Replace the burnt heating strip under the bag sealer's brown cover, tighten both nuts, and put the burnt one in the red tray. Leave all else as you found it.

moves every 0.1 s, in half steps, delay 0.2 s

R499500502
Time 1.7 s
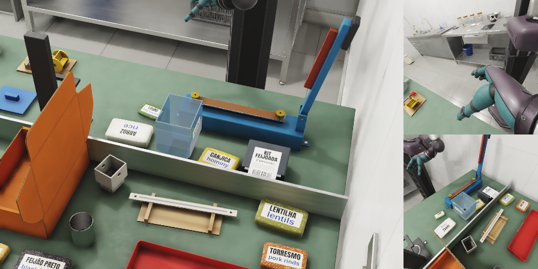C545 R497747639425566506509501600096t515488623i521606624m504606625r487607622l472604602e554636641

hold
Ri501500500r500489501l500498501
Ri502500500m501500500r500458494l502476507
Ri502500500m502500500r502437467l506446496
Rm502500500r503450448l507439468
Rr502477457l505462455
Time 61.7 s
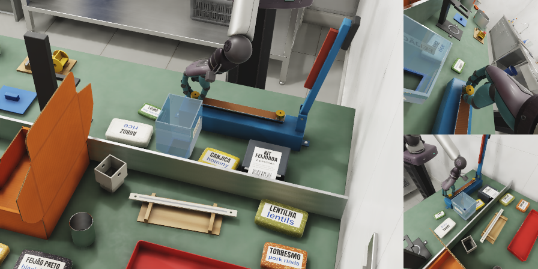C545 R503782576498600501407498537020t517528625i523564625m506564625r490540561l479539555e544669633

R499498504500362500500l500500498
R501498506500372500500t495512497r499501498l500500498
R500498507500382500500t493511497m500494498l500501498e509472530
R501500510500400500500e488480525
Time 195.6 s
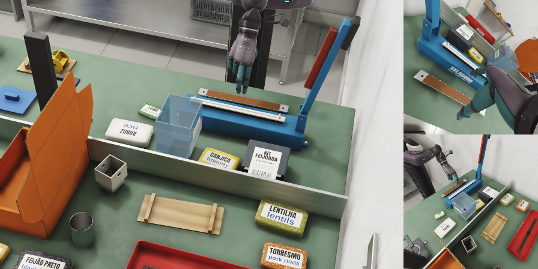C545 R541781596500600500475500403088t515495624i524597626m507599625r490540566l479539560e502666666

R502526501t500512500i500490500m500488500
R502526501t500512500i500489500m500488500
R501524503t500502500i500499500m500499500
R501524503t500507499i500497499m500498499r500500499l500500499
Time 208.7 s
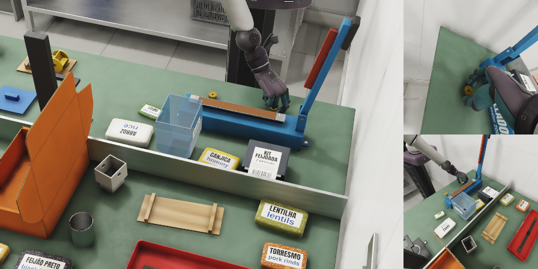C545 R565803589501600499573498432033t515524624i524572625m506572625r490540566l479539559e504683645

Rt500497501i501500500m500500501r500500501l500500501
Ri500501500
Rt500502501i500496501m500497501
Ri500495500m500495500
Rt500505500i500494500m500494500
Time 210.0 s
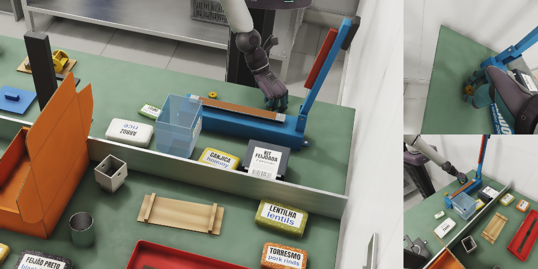C545 R566804589501600499573499432020t515530624i524564626m507565625r490540564l479539558e504683644

R501470503r500500497
R502468501r500500497l500500498
R500476500m500494498r500500497l500500498
hold
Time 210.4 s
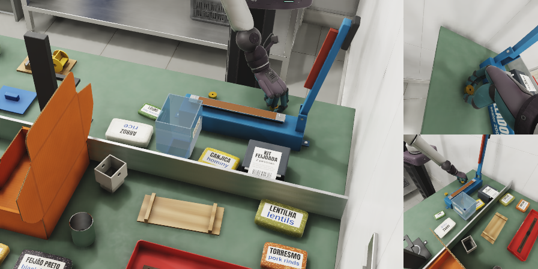C545 R566801590501600499573498432019t515530624i524564625m506564625r490540561l479539555e505680646

Rr500501497l500501498
hold
R501498503
Rr499501499l500501499
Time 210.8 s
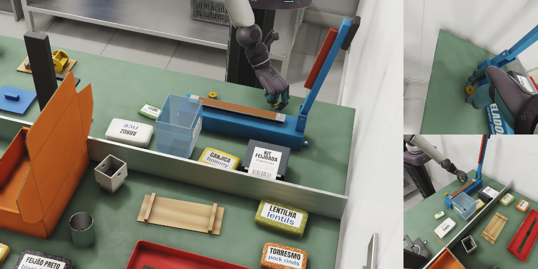C545 R566799589501600499573498432019t515530624i524564625m506564625r491541558l479540552e506678646

R501496503497500501500
R501482503493496500500
R499462504487492501500r500502499l500501500
R499432504478486500500
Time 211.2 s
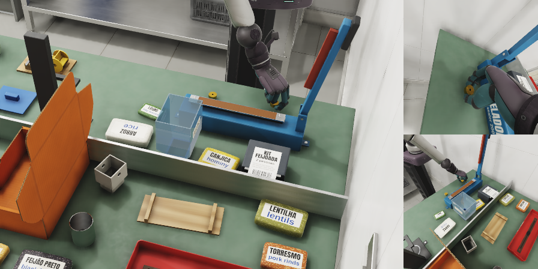C545 R566799589501600498573498432019t515530624i524564625m506564625r490542556l478541551e505678647

R498408506473480501500
R498388499471474500500e489444574
R499382487474470502500
R501398452483470503500
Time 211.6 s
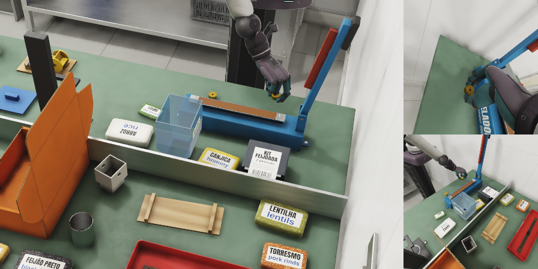C545 R565787589502599486579490439019t515530624i524564625m506564625r490543556l478542551e502674656

R501422419492468504500
R503452389506468506500
R501476373516470506500
R502494376525472505500
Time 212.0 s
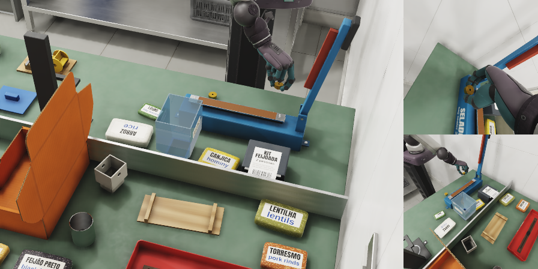C545 R565774580503598480588488454019t515530624i524564625m506564625r490543556l478542551e511664656

R501508387528474505500
R500524421525480505500
R500532454519486503500
R499528480
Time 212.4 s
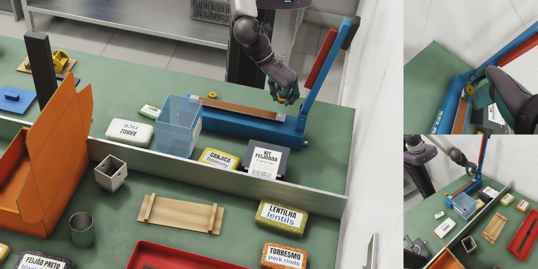C545 R566774562502600494594496465019t515530624i524564625m506564625r490543556l478542551e523670640

hold
R500506500502498501500
hold
hold
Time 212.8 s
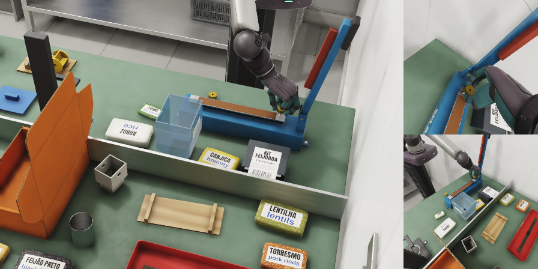C545 R566778560502600499595498468019t515530624i524564625m506564625r490543556l478542551e525674635

hold
R497502501
R497506501
R497510501
R497512501
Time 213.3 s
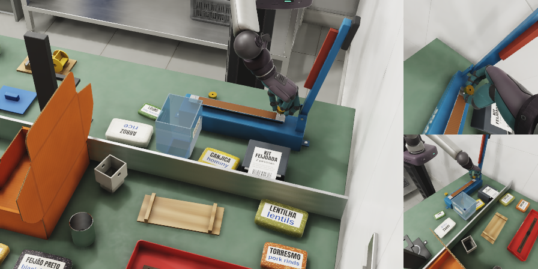C545 R566778560501600499595498469019t515530624i524564625m506564625r490543556l478542551e525675635

R499516502
R499518502
R501514503
hold
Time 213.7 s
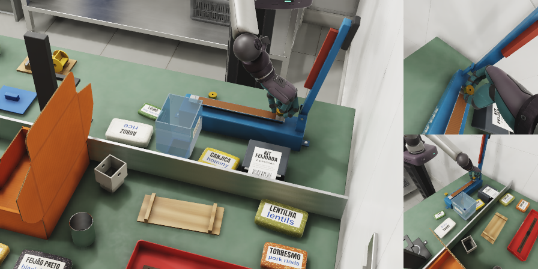C545 R565781559501600499595498469019t515530624i524564625m506564625r490543556l478542551e525676634

R501502503
hold
hold
R501498503500526500500t500516496i498492498m500492497
R501498503500556500500t500517495i498491497
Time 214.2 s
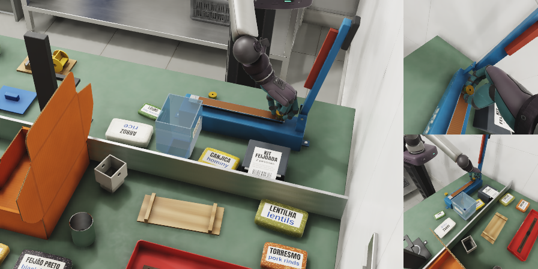C545 R565782559501600499595498469019t515529624i524564625m506564625r490543556l478542551e524677634

R501498503500596500500
R501498503500624500500t502518495i499492498
R501498503500642500500
R501500503500646500500
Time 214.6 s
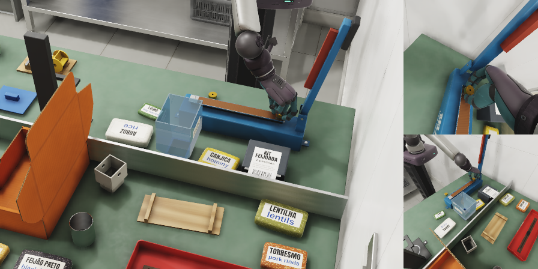C545 R566782560501600499577499436019t514529624i524563625m506563625r490543556l478542551e527670638

R499498502498632499500
R499498502497612501500e665460505
R498498503497594501500e668476505
R499498502499584502500e671490507
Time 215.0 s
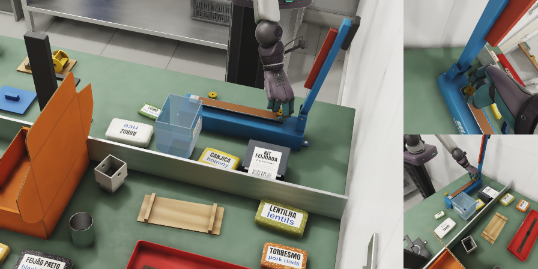C545 R566782559501600499517499401019t513529624i524562625m506564625r490543556l478542551e545661640

R499496502499578502500
R500496500499574502500
R499498502499562502500t504518495
hold
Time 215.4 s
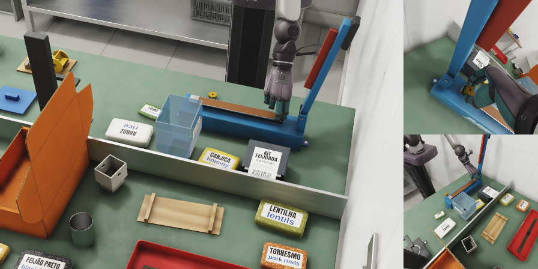C545 R566782559500600498475498403019t514529624i524563625m506564625r490543556l478542551e567660641

R499498502502522501500
hold
R499498502
hold
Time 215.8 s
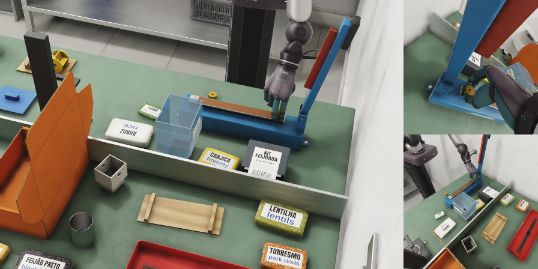C545 R566782560499600498458498409019t515530625i524563625m506564625r490543556l478542551e569660640

hold
R499498502498498499500t501510497i499495498m500495498
R499498502498492499500t500501500i500499500m500499500
R499498502498472499500t500498500i500502500m500502500
R499498502500452500500t500496500i500504500m500504500e476494500
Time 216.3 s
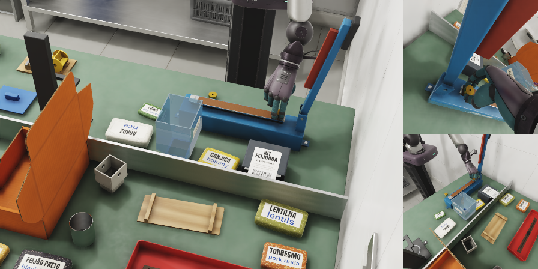C545 R566782560499600498458498409019t515529625i524563625m506564625r490543556l478542551e569660640

R498500503500434500500t500496500i500506500m500506500r500499502l500499501
R497500505502426501500i500504500r500498504l500498503
R498500506501422498500m500501500r500497505l501498506
R499498504501412498500r500499506l500499504
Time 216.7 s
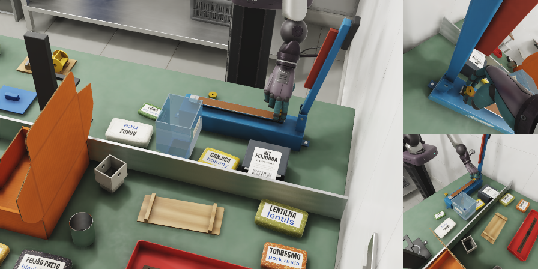C545 R566782559499600498481498402029t515525625i524568626m506569625r490543557l478541552e562659640

R499496502498394499500t500500499l500500502
R497494501498378499500t500501500r500501503l500500502e346546496
R496494499498366499500r500500502
R494494501498362499500r500500502
